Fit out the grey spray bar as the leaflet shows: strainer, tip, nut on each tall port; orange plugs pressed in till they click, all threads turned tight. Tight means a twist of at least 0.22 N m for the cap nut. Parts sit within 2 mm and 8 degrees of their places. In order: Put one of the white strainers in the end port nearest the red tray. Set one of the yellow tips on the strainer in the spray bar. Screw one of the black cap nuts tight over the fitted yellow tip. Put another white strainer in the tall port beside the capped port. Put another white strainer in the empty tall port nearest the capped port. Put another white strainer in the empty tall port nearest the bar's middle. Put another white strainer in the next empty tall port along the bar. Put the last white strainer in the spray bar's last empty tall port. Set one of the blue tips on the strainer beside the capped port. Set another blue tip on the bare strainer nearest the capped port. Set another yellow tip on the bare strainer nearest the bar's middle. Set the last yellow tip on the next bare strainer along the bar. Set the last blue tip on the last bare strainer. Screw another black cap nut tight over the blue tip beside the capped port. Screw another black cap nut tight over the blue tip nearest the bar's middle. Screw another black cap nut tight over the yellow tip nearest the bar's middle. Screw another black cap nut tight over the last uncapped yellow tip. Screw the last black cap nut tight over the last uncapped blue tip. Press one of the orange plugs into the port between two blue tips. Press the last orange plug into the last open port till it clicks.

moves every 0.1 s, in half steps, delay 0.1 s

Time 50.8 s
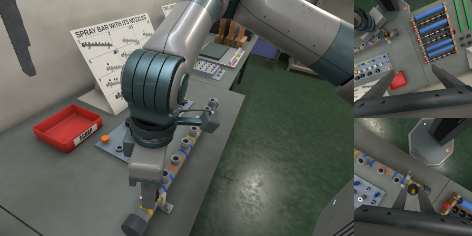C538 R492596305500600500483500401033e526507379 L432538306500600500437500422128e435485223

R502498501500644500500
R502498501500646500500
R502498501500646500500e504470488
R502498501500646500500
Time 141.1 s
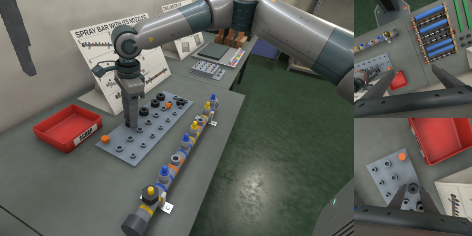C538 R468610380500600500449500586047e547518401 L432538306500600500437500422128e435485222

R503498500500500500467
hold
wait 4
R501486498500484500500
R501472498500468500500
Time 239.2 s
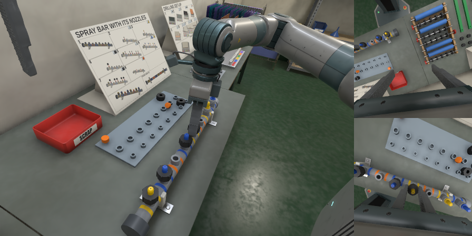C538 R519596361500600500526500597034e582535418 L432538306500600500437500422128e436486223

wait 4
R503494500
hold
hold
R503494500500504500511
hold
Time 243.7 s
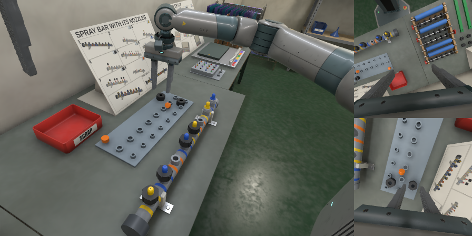C538 R491602424500600500405500532048e576540416 L432538306500600500437500422128e436486223

R501514498500498500500
R502522497
R502526497500496500500
R501522496
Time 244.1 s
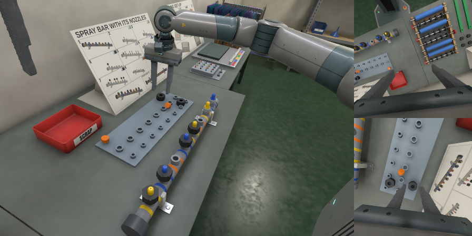C538 R491604424500600500405500531048e576540416 L432538306500600500437500422128e436485222

R501518498
R501514498
R501514498
R501512498
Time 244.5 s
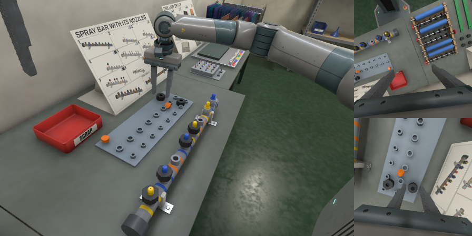C538 R491608424500600500405500530048e576541416 L432538306500600500437500422128e436485222

R501508498
R501504498
hold
R501500498500500500460
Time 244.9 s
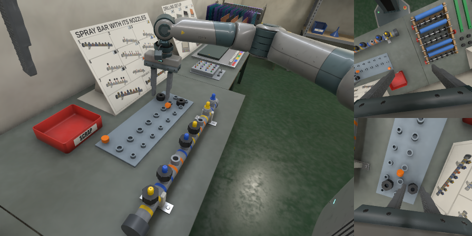C538 R491610424500600500405500530048e576542416 L432538306500600500437500422128e436485222

R501498498500500500460
R501498498500500500464
hold
hold
hold
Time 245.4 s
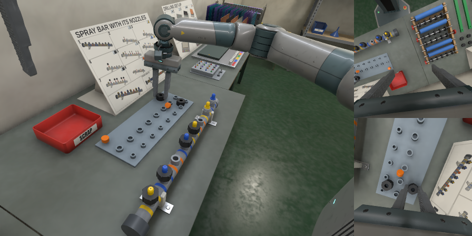C538 R491610424500600500405500530033e576543416 L432538306500600500437500422128e436485222

R501486498500488500500
R501472498500476500500
R501452498500466500500
R505436496500460500500
R518420486500458500500
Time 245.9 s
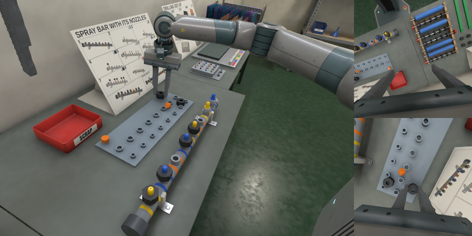C538 R491607424500600500402500520034e576541416 L432538306500600500437500422128e436485222

R531412473500454500500
R550406458500454500500
R563408447498452499500
R573410437498452499500
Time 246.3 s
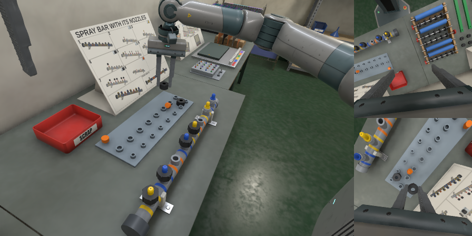C538 R496591420499600500400499491034e583533418 L432538306500600500437500422128e436485222

R578414434498450499500
R582418429498450499500
R584426426498450499500
R589434422500450497500e560460503
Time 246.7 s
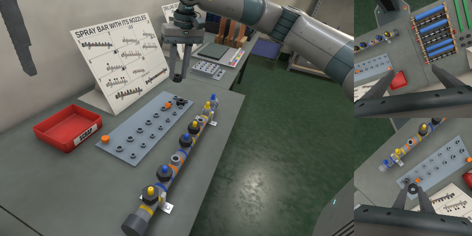C538 R507579411499600500406499467034e591529419 L432538306500600500437500422128e436485222

R592448422500450497500e567452501
R589468422500452497500
R584490426497454498500
R570512438497456498500
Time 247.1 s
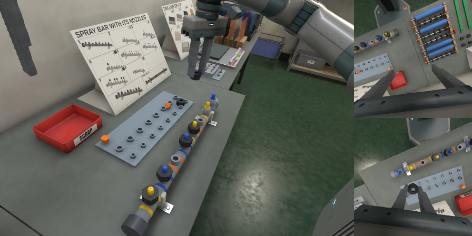C538 R521570398499600501419500442034e602522420 L432538306500600500437500422128e436485222

R556528452498456499500
R537534468498458499500
R521532479498458499500
R508520489498444499500
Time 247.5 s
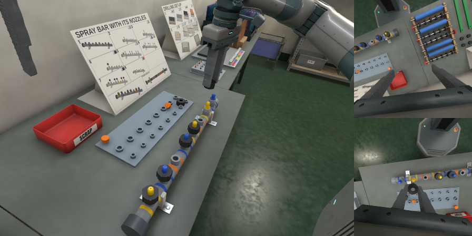C538 R531573390499600500436500423034e609524420 L432538306500600500437500422128e436485223

R504510495500426500500e497510500
R502502497500410500500e497504500
R501500498502408501500
R501498498502430501500
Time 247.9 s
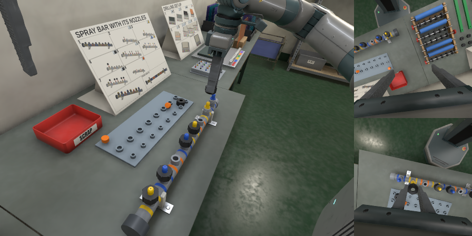C538 R532576389500600499469499405034e609526420 L432538306500600500437500422128e436485223

hold
hold
hold
hold
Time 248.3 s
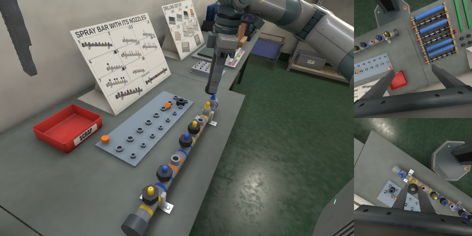C538 R532576389499600500499500400034e609527420 L432538306500600500437500422128e436485222

hold
R502512497
R505528496
R505542496
R504546498
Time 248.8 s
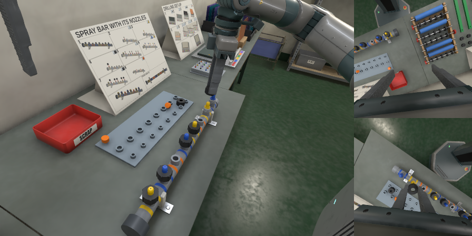C538 R532578389499600500499500400034e610528420 L432538306500600500437500422128e436485222

R501542498
R500536497
R500530497
R501526498
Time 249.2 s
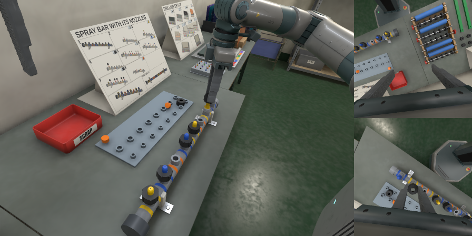C538 R533585389500600500499500400034e610531420 L432538306500600500437500422128e436485222

R501524498
R501522498
R501520498
R501516498
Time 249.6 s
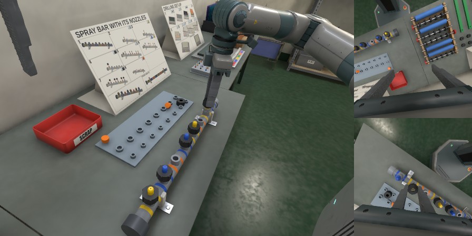C538 R533590389500600500499500400034e611534420 L432538306500600500437500422128e436485222

R501514498
R501510498
R501506498
R500502497
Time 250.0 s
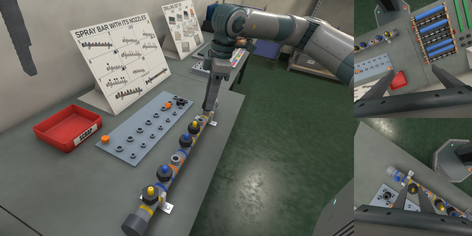C538 R533593389500600500499500400034e611535420 L432538306500600500437500422128e436485222

hold
hold
R500502497500546500500e496496502
R500502497500592500500
R500502497500628500500
